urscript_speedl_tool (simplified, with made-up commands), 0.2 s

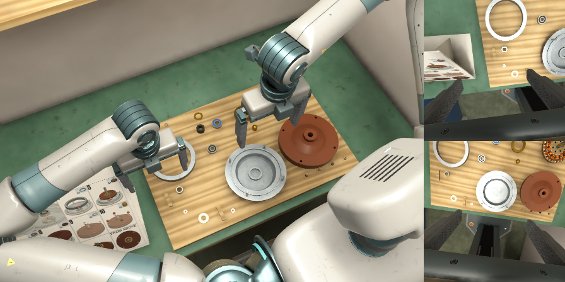R 110 779 423, 0 100 0, 91 0 41, 128. L -157 866 347, 0 100 0, 91 0 41, 128. Base. Camera 1128, -2 89 45, 100 3 0

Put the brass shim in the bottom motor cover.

right: speedl(in_tool([0.000, 0.000, 0.000, 0.00, 0.00, 0.00]), a=5)
right: rq_move(0)
left: speedl(in_tool([-0.002, 0.065, -0.001, 0.00, 0.00, 0.00]), a=5)
left: rq_move(0)
set_base([0.000, 0.064, 0.00])
